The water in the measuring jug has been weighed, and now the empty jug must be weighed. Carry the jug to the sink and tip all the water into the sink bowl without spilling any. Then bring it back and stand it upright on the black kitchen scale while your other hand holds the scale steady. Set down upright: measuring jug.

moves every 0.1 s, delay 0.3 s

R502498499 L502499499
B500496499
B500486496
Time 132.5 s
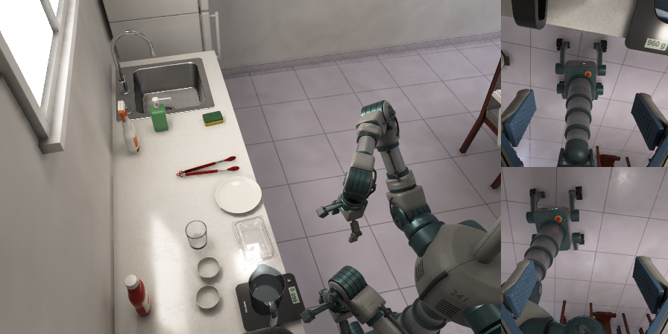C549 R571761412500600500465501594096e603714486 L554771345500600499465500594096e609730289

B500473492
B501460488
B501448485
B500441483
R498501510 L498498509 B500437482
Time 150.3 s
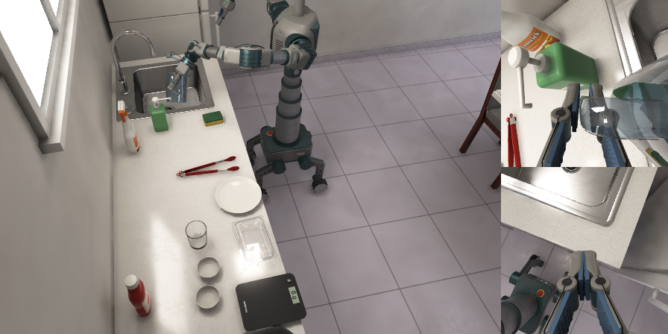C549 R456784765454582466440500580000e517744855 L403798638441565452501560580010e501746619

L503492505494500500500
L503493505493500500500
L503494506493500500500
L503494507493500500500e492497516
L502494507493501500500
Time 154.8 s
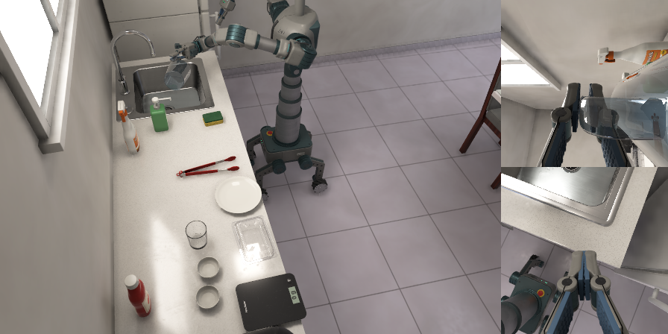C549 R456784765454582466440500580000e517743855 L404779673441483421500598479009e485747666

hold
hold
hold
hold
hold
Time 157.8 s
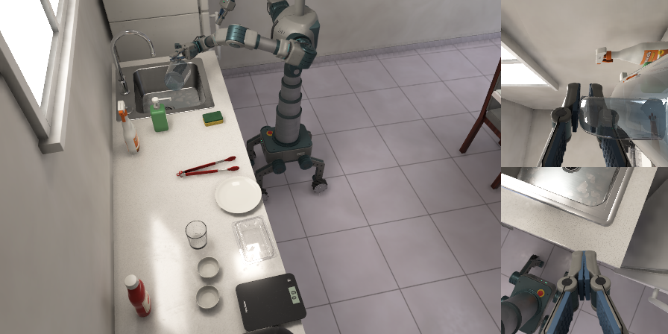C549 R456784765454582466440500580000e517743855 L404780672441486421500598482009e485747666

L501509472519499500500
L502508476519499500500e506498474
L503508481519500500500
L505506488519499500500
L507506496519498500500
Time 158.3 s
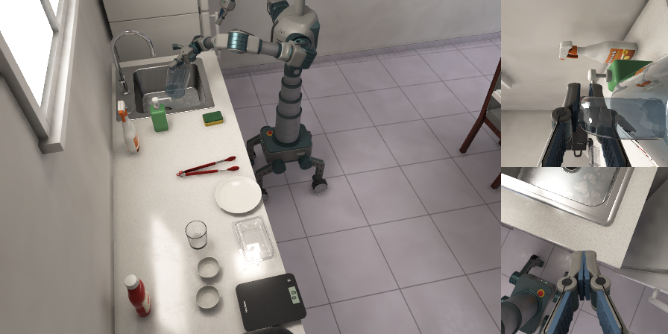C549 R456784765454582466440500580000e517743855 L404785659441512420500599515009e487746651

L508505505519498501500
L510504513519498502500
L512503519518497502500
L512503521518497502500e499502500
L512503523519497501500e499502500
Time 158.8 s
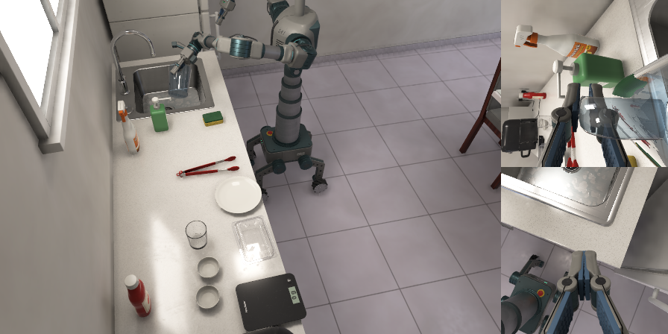C549 R456783765454582466440500580000e517743855 L407789657442539429499587549009e490746639

L512502523519497501500e499505498
L512502522519497502500e499506497
L512502522519497502500e500506495
L513502522519497501500e500506495
L513503522519497501500e500506495
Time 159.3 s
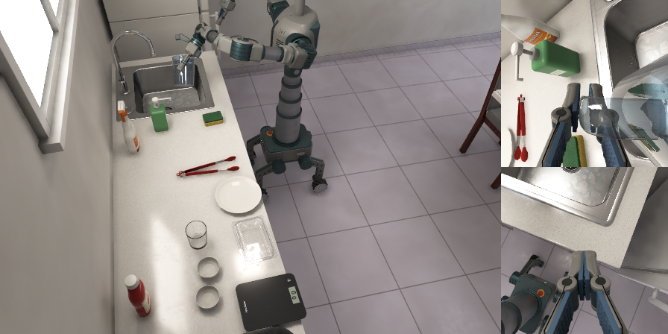C549 R456784765454582466440500580000e517743855 L412792669444560443493565575009e491747637

L512502523519497502500
L512502523519496502500
L512503523519497501500
L512502522519497502500
L512502522519497502500
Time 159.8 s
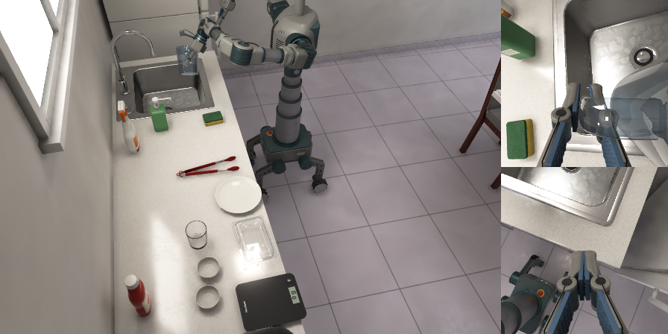C549 R456783765454582466440500580000e517743855 L418794682444575464486535593009e491750633

L512501521518497502500
L510500517515498501500
L507499511510499501500
L504499505505500500500
L502499501502500500500
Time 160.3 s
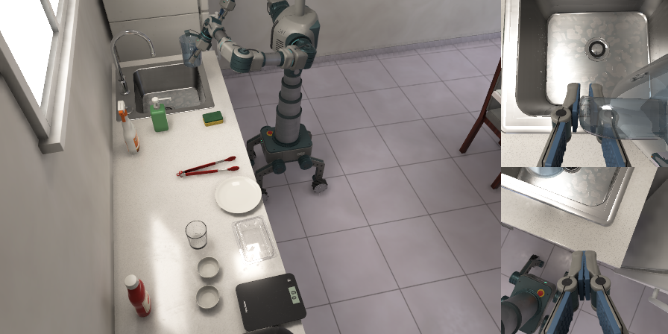C549 R456784765454582466440500580000e517743855 L424796694443581487480501598009e491756630

L501498499
hold
hold
B500502500
B500505500
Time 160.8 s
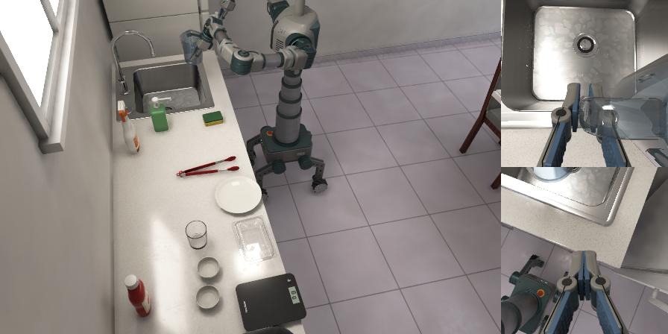C549 R456784765454582466440500580000e517743855 L425796696443582492480495598009e491758628

B499509500
B499513500
B499517500
B499521500
B498524501
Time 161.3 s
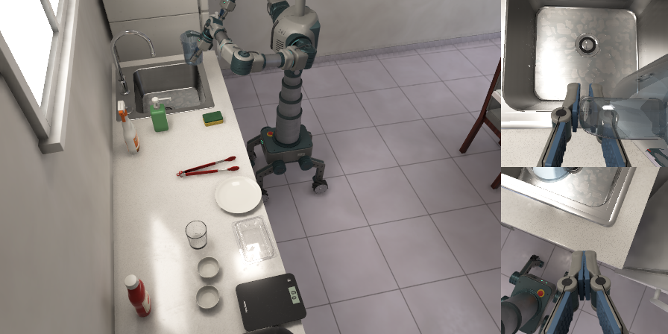C549 R457784763454582466440500580000e517742853 L425796694443582492480496598009e492758626

B498528501
B498531500
B498534500
B498537501
B497541501
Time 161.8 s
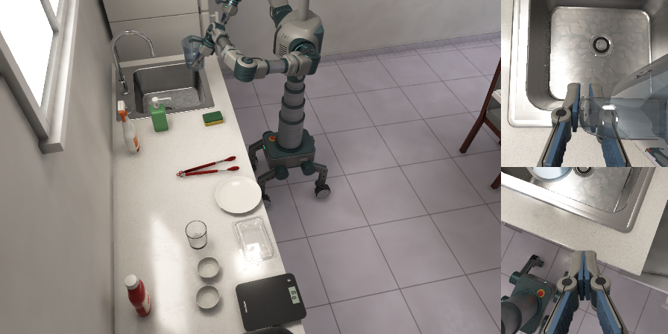C549 R460784750454582466440500580000e520742841 L429796681443582492480495598009e495758614

B497544500
B497547500
B497551501
B496553501
B496556501
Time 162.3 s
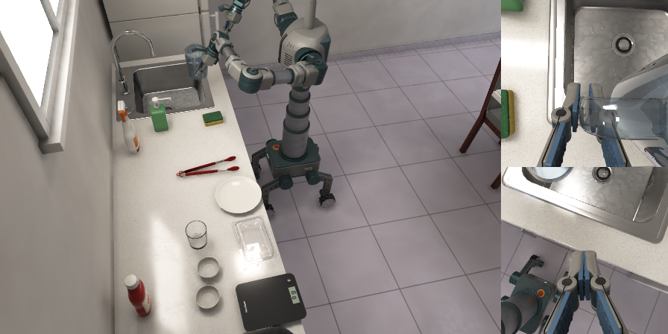C549 R466784729454582466440500580000e525742821 L435796660443582492480495598009e501758594

B496558501
B497561501
B496563500
B496565500
B496567501
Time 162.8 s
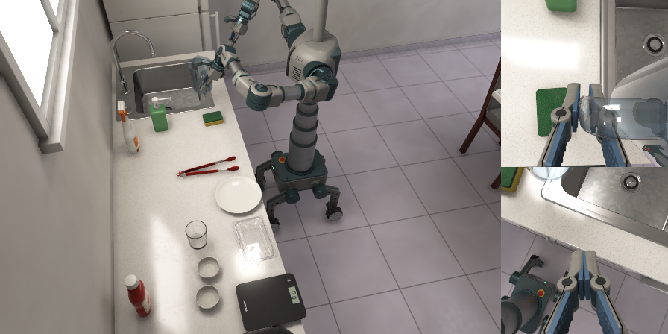C549 R474784700454582466440500580000e533742793 L443796630443582492479495598009e509758566

B496569501
B495570501
B495572501
B495573501
B495574501
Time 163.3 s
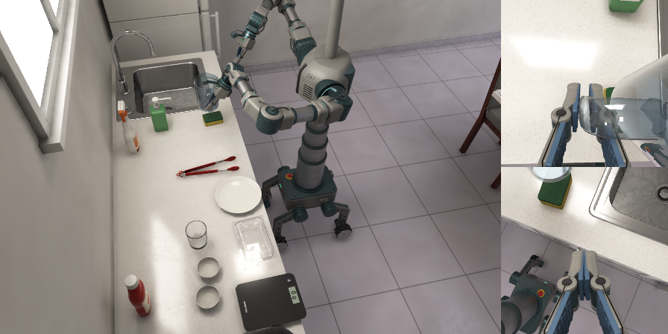C549 R483784664454582466440500580000e542742758 L453796595443582492479495598009e519758531

L501498500501500500500 B495575501
B495575501
B495576501
B495577501
B495577501
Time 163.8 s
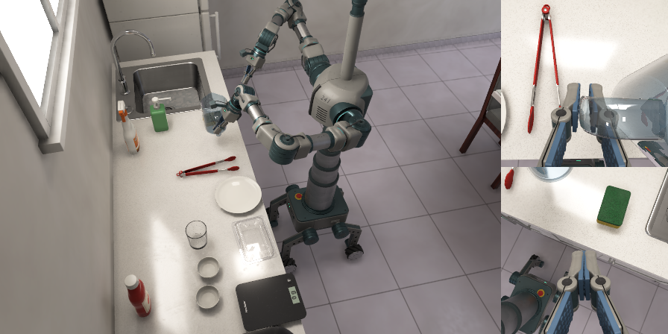C549 R493784629454582465439500580000e553742720 L463796560443582492479495598009e530758493

B495576501
B495576501
B495576501
B495576501
B495574501
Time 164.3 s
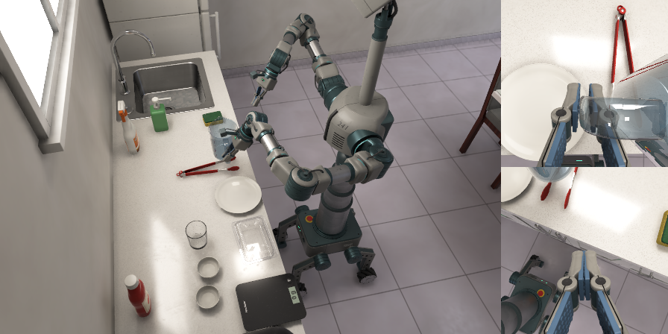C549 R506783585454582465439500579000e564742680 L476796515444582492478495597009e542758453

B495573501
B495572501
B496570501
B496569501
B496568501
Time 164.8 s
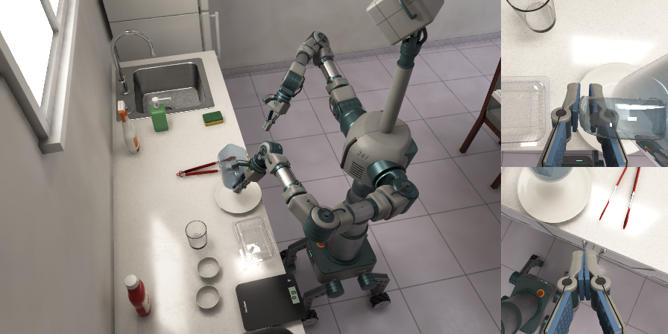C549 R517784545455582465439500579000e575743640 L487796476444582492478495597009e554758413

B495566501
B496563501
B496561501
B496559501
B496557501
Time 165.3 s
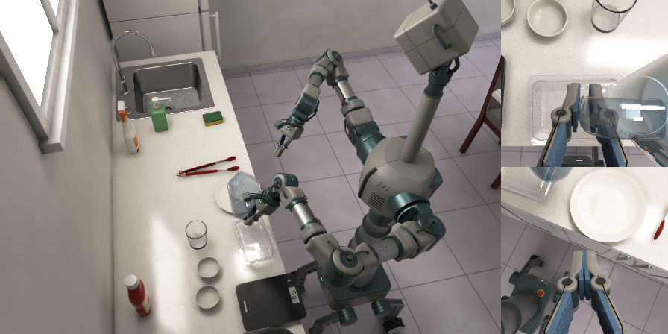C549 R527784510455582465438500579000e585743605 L498796440444582491478495597009e565758378

B497555501
B497551500
B497548500
B497545501
B497543501
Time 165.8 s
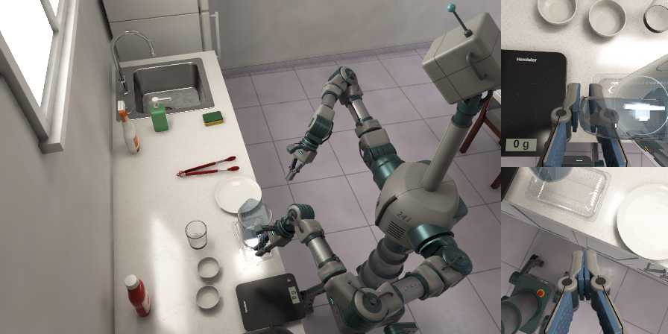C549 R536783479455582465438500579000e594743574 L507796410444582491477495597009e574758347

B497539501
B497536500
B498533500
B499529500
B499525501
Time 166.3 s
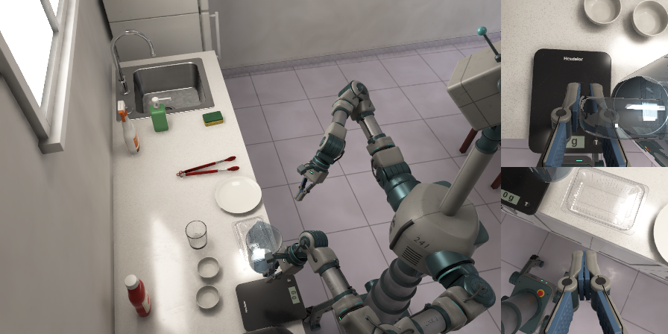C549 R542783459455582465438500578000e600743551 L513796389444582491477495597009e581758324

B498522501
B498518500
B499514500
B500510500
B500507500
